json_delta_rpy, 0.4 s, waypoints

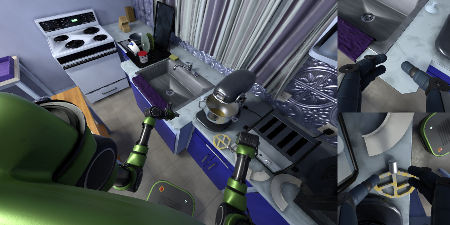R 536 -256 995, 3 5 -100, -87 49 -1, 50, tips 0 -34 145, 12 33 146, -12 33 147. L 599 210 1034, 71 0 -71, -1 -100 0, 26, tips 0 22 146, 12 -21 147, -12 -21 147. Base. Head 23 55. Camera 100 29 1786, 53 23 -82, 39 -92 0

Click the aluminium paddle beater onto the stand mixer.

{"right": {"position": {"x": 5.4, "y": 3.2, "z": -65.0}, "rotation": {"roll": 0.4, "pitch": 0.2, "yaw": -0.4}, "thumb": {"thumb_x": 0.0, "thumb_y": -0.1, "thumb_z": -0.1}, "index": {"index_x": 0.0, "index_y": 0.0, "index_z": -0.1}, "middle": {"middle_x": 0.0, "middle_y": 0.1, "middle_z": -0.1}}, "left": {"position": {"x": 0.1, "y": 0.0, "z": 0.0}, "thumb": {"thumb_x": 0.0, "thumb_y": -0.1, "thumb_z": 0.0}, "index": {"index_x": 0.0, "index_y": -0.3, "index_z": -0.6}, "middle": {"middle_x": 0.0, "middle_y": -0.5, "middle_z": -0.4}}, "base": {"forward": -0.1, "left": 0.1, "turn_left": 0.0}}
